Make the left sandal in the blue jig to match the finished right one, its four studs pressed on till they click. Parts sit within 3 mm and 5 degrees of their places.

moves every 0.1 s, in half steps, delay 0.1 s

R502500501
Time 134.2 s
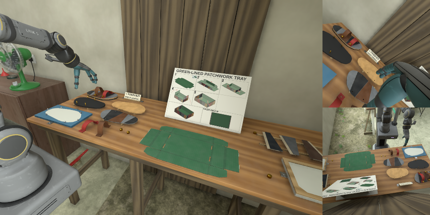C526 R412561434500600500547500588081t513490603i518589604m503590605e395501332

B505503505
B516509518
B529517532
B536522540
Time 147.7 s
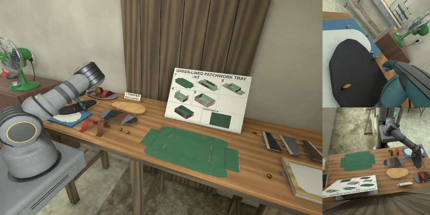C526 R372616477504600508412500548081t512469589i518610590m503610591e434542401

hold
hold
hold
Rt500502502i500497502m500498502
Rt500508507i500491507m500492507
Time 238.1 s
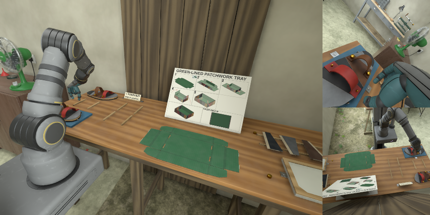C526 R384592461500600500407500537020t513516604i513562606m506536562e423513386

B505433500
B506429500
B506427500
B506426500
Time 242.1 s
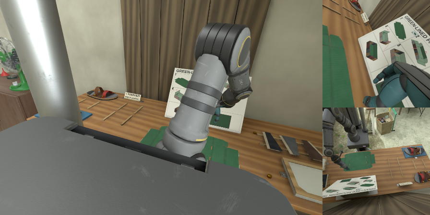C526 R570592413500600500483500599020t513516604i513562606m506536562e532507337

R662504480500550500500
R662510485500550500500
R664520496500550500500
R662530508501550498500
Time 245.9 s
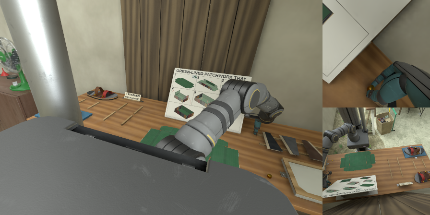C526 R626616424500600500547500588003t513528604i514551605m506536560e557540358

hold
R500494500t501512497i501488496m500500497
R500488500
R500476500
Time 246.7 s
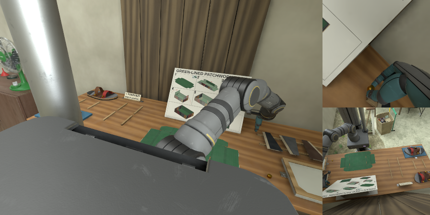C526 R625609423500600499546500589002t513529605i513551605m506537554e555536356

R452428441500484500500t500509497
R415436438500476500500i501491497e447398443
R380446444500468500500
R346458465500462500500t501508497
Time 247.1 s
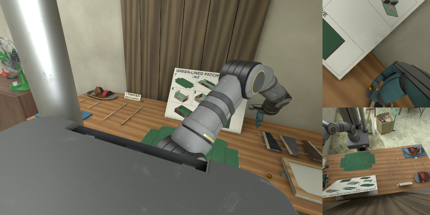C526 R618599415501600500539500592003t513529604i513551606m506537553e551525350

R328468484499460502500t501510497i501490497
R320478506499458502500t502511496i502489496
R317486520499458502500t501512496i502488496
R317492531499458502500
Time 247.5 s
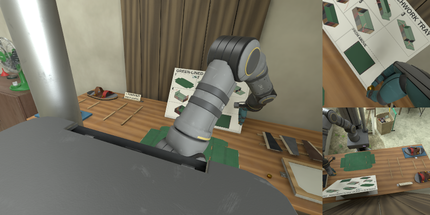C526 R589594413501600500516499599003t513529604i513551605m506538553e536510340

R316498535499458502500
R319500538497458501500t501512496
R320500539499458502500
R320500539499458502500
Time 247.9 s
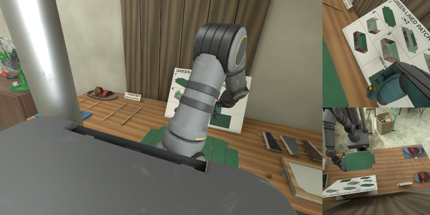C526 R561594419501600500494500600003t513529604i513551605m506538553e528506337

R320500539500458500500
R319500538500458500500
R317500535499458502500
R319498532499460502500
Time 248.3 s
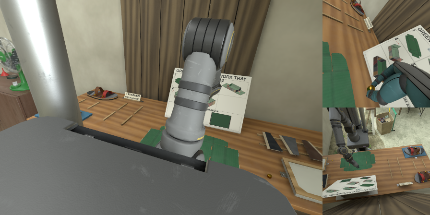C526 R533594424501600500472500596003t513529604i513551605m506538553e522504337

R318498529499460502500
R319498525500458500500
R318500523502458501500
R318498518502458501500
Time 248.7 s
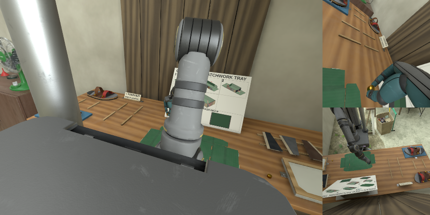C526 R508594428501600500454501589003t513529604i513551605m506538553e519505339

R316500511499460502500
R317498508499460502500
R316500500499460502500
R318498495501458503500
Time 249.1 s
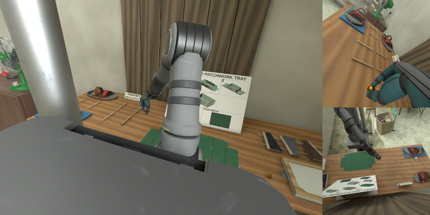C526 R476594430501600500434501575003t513529604i513551605m506538553e513507347

R318498489501458503500
R318498482501458503500
R319498476500460500500
R325498470500460500500
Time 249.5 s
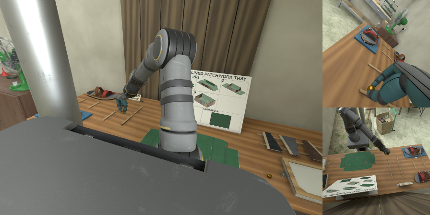C526 R448594427500600500419500558003t513529604i513551605m506538553e506511354

R337498466500464500500
R361500466501468503500
R387500470501474503500
R421500476501480503500
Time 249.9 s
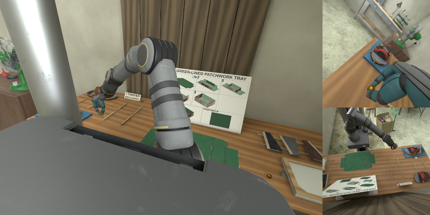C526 R424594422500600500410500543003t513529604i513551605m506538553e496517359

R449498483
R474498490500494500500
R489498496
hold
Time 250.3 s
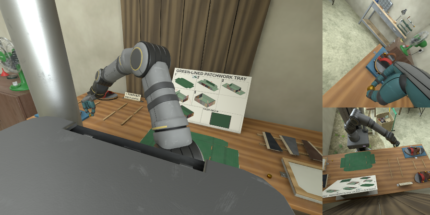C526 R418594420500600500407500538003t513529604i513551605m506538553e493518360

hold
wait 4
R504498500
hold
hold
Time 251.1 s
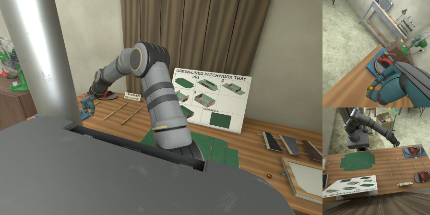C526 R418594420500600500407500538003t513529604i513551605m506538553e493518360

hold
R502498501
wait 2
B500503500
B500513500
B500528500
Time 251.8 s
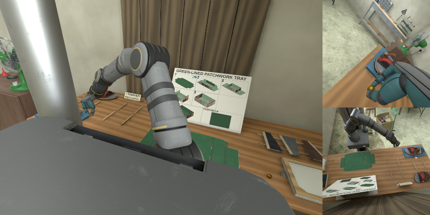C526 R417593421500600500407500538003t513529604i513551605m506538553e492518360

B500543500
B499554500
B499561500
B499564499
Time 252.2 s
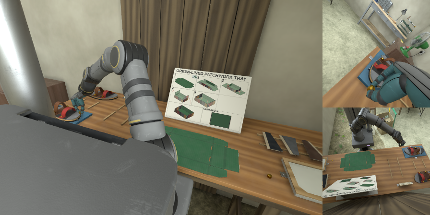C526 R400593427500600500407500538003t513529604i513551605m506538553e479518365

B500563499
B500558500
B500549500
B499537500
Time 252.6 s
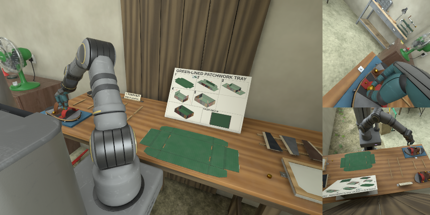C526 R376594436500600500407500538003t513529604i513551605m506538553e455518374

B500523500
hold
hold
hold
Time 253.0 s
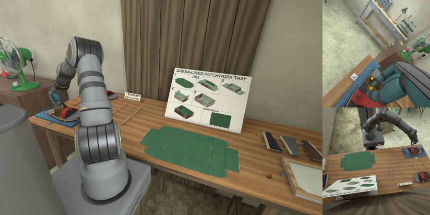C526 R369593439500600500408500538003t513529604i513551605m506538553e445518378

hold
hold
hold
hold
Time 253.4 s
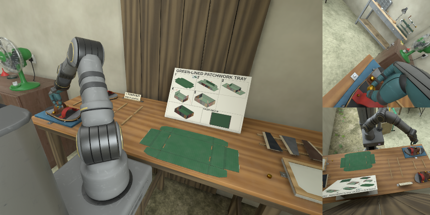C526 R369594439500600500408500538003t513529604i513551605m506538553e445518378

R502506501
R502516501
R501534503
R500548504
R500552504500498500500
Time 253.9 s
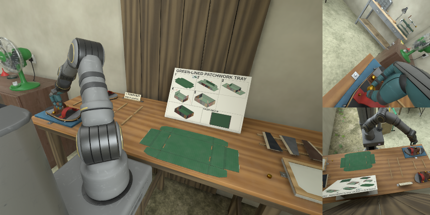C526 R369598439500600500408500538003t513529604i513551605m506538553e444520380

R500544504
R502528501
R502514501
hold
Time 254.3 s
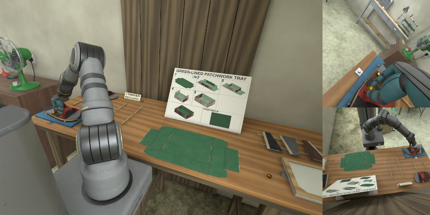C526 R369603440500600500407500537003t513529604i513551605m506538553e444522382

hold
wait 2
R503500499
R503506499
R503510499
